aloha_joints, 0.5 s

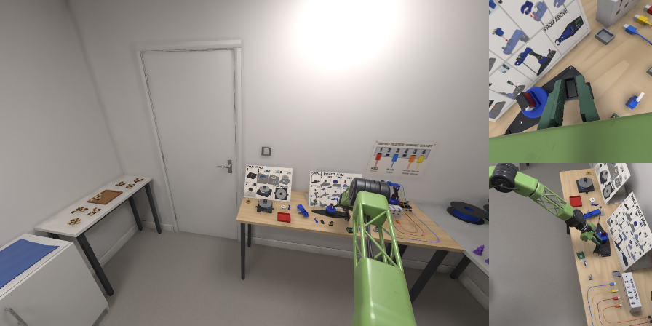R joints 15 73 61 92 -11 99, 1215 -362 102, 63 -37 -68, -51 -86 0, 21. Torso joints 816. Base. Camera 31 211 970, 89 16 -42, 18 -98 0
[0.265, 1.277, 1.057, 1.598, -0.192, 1.727, 0.21, 0.816, 0.000, 0.000, 0.000]

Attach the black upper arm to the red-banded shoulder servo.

[0.258, 1.213, 1.084, 1.399, -0.010, 1.773, 0.00, 0.816, 0.000, 0.000, 0.000]
